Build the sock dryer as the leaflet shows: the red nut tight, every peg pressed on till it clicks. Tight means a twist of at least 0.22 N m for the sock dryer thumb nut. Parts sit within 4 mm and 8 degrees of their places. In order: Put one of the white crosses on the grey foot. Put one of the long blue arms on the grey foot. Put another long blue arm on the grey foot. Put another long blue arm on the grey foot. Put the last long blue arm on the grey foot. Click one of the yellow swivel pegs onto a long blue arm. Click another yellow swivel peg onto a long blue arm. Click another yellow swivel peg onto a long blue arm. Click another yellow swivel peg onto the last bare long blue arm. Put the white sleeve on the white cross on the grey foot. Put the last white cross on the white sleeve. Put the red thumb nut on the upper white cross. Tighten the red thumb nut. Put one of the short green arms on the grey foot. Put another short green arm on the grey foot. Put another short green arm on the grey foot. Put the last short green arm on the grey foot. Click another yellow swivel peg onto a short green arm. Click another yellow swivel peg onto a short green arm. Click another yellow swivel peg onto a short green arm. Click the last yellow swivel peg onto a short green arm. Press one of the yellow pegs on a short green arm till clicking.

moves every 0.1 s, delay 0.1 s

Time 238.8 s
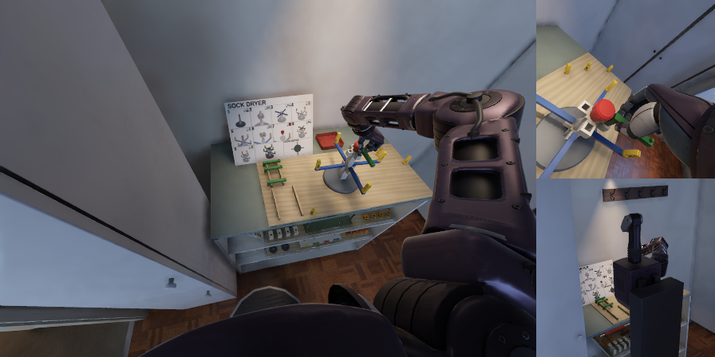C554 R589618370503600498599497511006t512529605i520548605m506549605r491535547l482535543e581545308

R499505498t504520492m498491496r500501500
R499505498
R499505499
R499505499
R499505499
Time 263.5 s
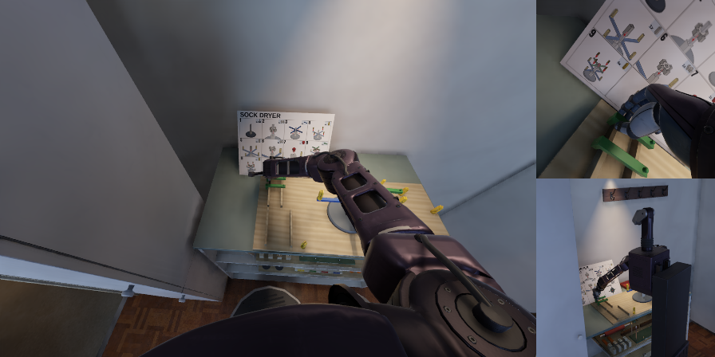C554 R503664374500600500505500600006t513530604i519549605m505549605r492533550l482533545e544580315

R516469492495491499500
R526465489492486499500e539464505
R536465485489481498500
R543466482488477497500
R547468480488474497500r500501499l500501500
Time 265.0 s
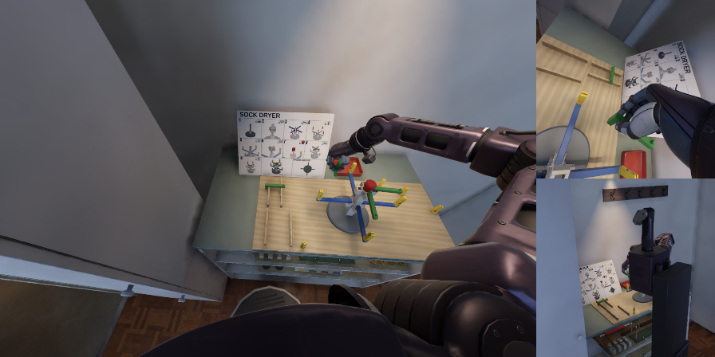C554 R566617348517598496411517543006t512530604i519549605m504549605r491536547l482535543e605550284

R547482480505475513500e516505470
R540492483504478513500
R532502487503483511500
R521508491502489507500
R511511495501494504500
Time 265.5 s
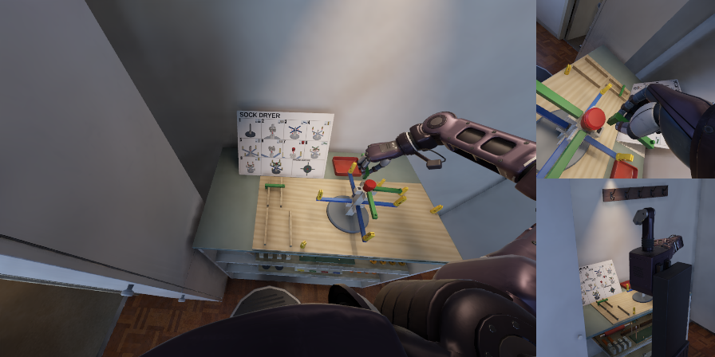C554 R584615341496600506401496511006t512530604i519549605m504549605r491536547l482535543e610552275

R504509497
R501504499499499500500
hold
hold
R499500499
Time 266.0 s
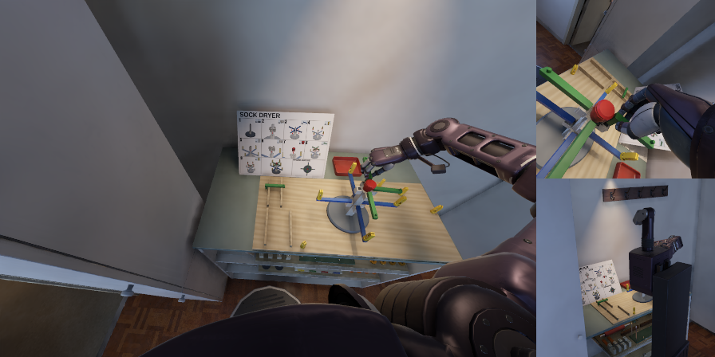C554 R585617340496600505401495509006t512530604i519549605m504549605r491536547l482535543e609553276

hold
R499500500499500500500
R499501500497499499500
R499502501496499499500
R498503501496499499500
R499504500
R499505499499500500500
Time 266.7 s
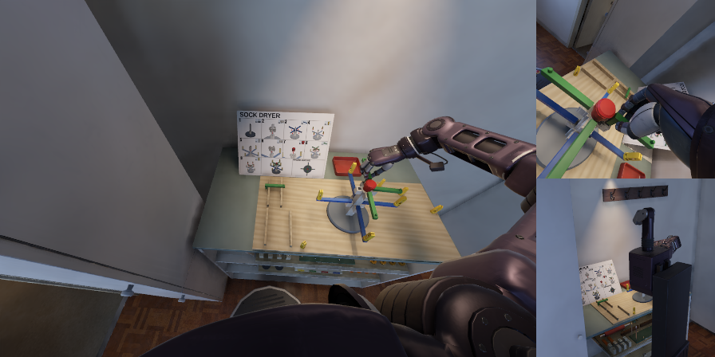C554 R585618341497600500400497508006t512530604i519549605m504549605r491536547l482535543e608553279

R499506499
R499506499
R499506499
R499505499
R499505499
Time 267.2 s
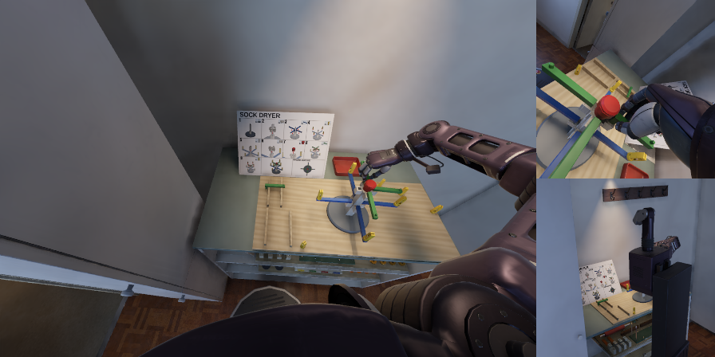C554 R585622341496600500400496509006t512530604i519549605m504549605r491536547l482535543e607554280

R499505499
R499505499
R499504500
R499503500
hold
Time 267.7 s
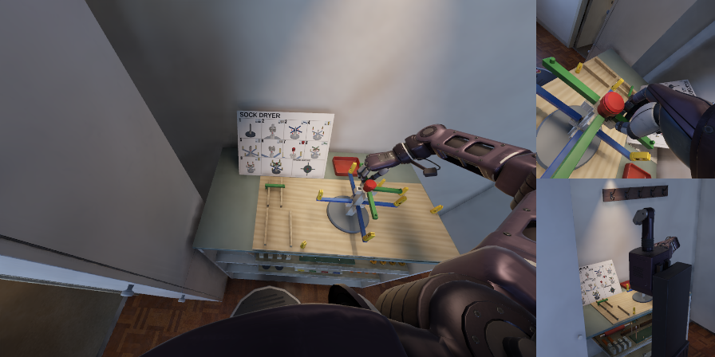C554 R585624341496600500400496509006t512530604i519549605m504549605r491536547l482535543e607555281

hold
Rt500509497i499494498m500495498
Rt501500500i500499500m500499500
Rt500498500i500502500m500502500
R499500499t500496500i500504500m500504500
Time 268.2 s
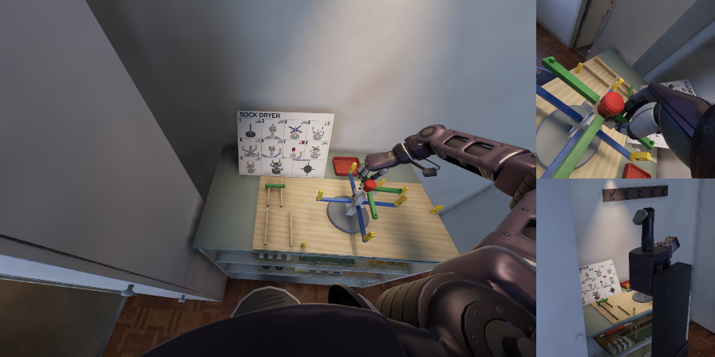C554 R585624341496600500400496509010t512528604i519551605m504551605r491536547l482535543e607555281

Rt500495500i500506500m500506500r500500501l500500501
Rt500495500i500505500r500499504l500500503
Ri500503500m501503500r500499503l500499503
Rr500499505l501498505
Rm501500500r500499504l501498503
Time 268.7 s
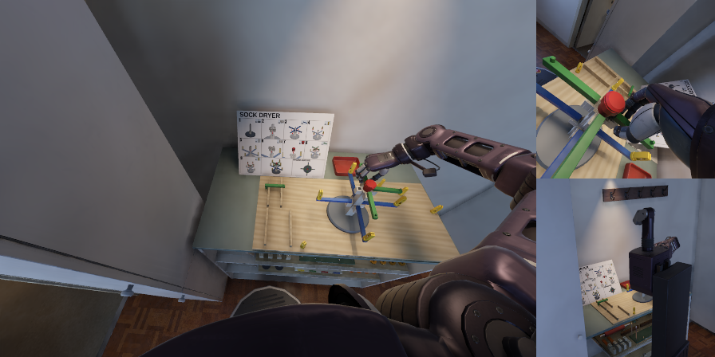C554 R585624341496600500400496509021t512523604i519556605m505556605r491534552l482534548e607555281

Rr500499504l501499502
R498496500r500500502l500500501
R497492500500501499500l500500501
R492486501500503498500l500500501
R484482503499507495500
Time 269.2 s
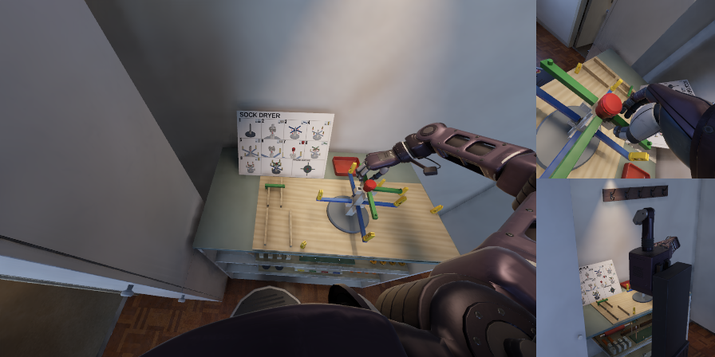C554 R584621341498600500401498510021t512523604i519556605m505556605r491534555l482533549e607554280

R473483506498513491500
R462489510497519488500
R452500513496523487500
R447512515495526487500
R445522516495528489500
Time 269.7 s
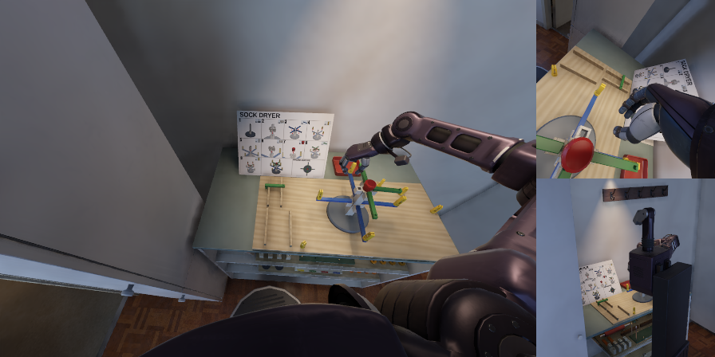C554 R563620347518598490413520545021t512522604i519556605m505556605r491534555l482533550e605551285

R445526516496528491500
R447528515497528494500e464498541
R447529514498528497500
R448529514500528500500
R449529513502528502500
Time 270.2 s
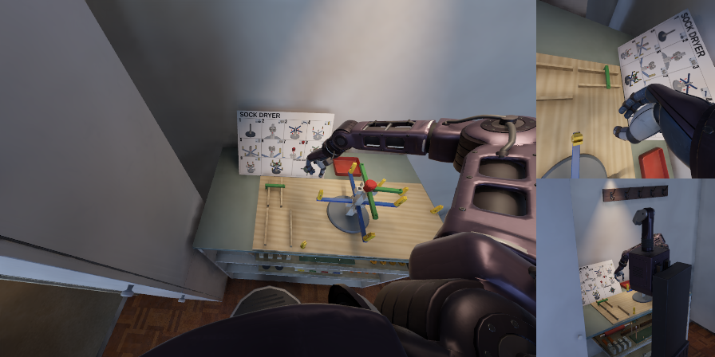C554 R537634354516596477444528578021t512522604i519556605m505556605r491534555l482533550e588551304

R450529513505528503500
R449530513508528503500
R450531512511528503500
R450531512513527503500
R454530511513525503500
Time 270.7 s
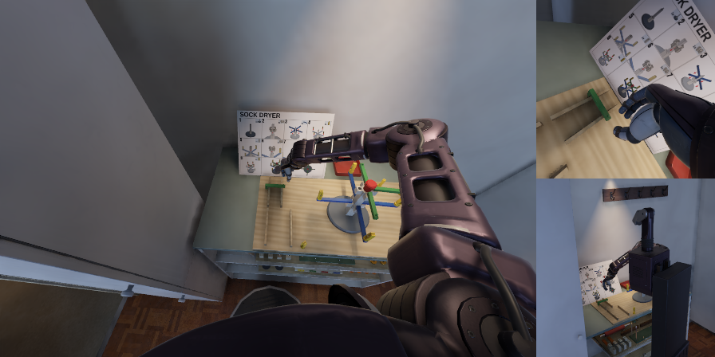C554 R512649361502599488484512598021t512522604i519556605m505556605r491534555l482533550e568564314

R461527509512522502500
R471522506510517500500
R482516503507511499500
R490510501504507499500e483509500
R497504499502503500500
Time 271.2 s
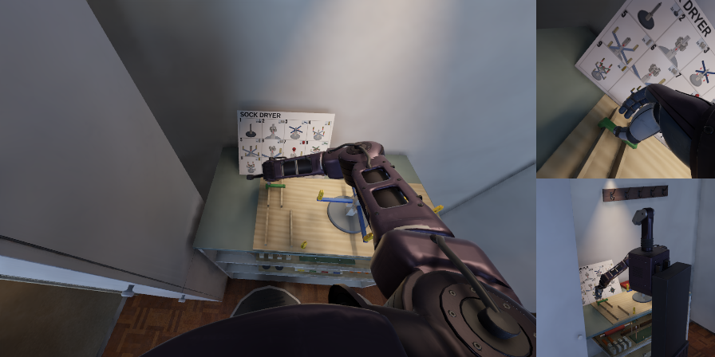C554 R501657364500600500506500600021t512522604i519556605m505556605r491534555l482533550e552577315

hold
hold
R499500499
hold
hold
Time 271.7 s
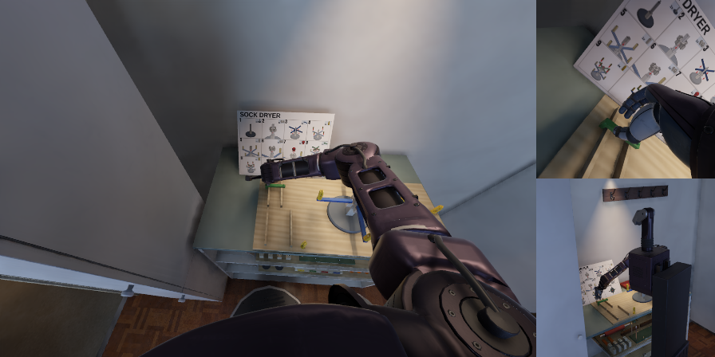C554 R501657364500600500506500600021t512522604i519556605m505556605r491534555l482533550e552577316

R500502499
R500506500
R500511500
R500515500
R500517499
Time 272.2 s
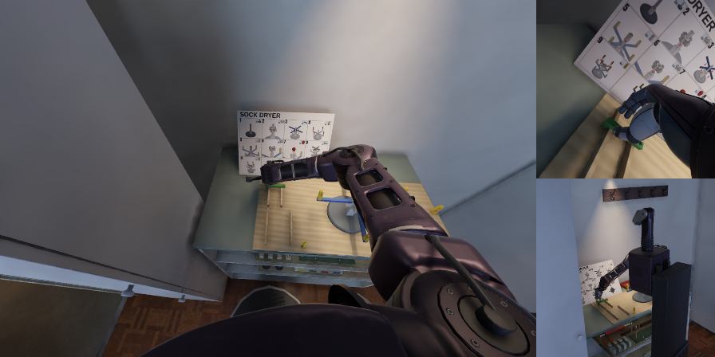C554 R501663364500600500506500600021t512522604i519556605m505556605r491534555l482533550e550580315

R499515499
R499510499
R499505499
hold
hold
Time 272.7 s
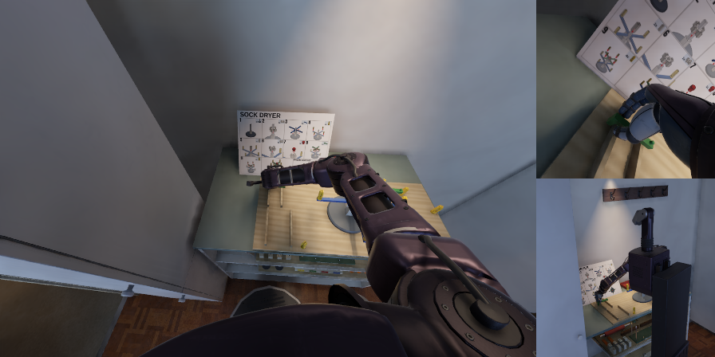C554 R501666364500600500506500600021t512522604i519556605m505556605r491534555l482533550e548583314

hold
Rt500505500i501495500m500495500
hold
Ri500495500m500495500
Rt500504500i500495500m500495500
Rt500504500i500495500m500495500
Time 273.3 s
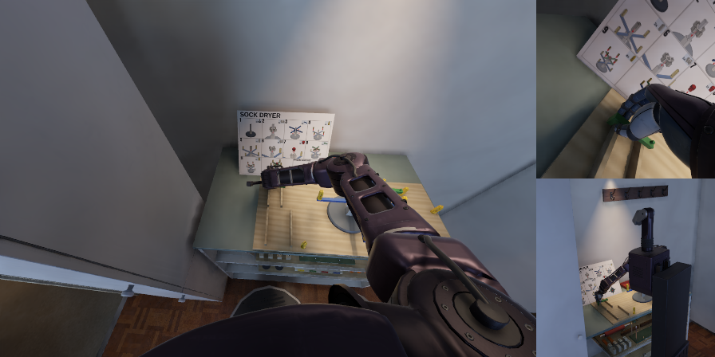C554 R501666364500600500506500600010t512527604i520551606m505550606r491534555l482533550e548583314

Rt500499500i500494500m500499500
R500500499t501505499i499498499m500498499
Rt502513496i498496498m499495497r500500498l500500499
Rt503520493i498494497m499491496l501500498
Rt503520492i498491496m499491495r500500497
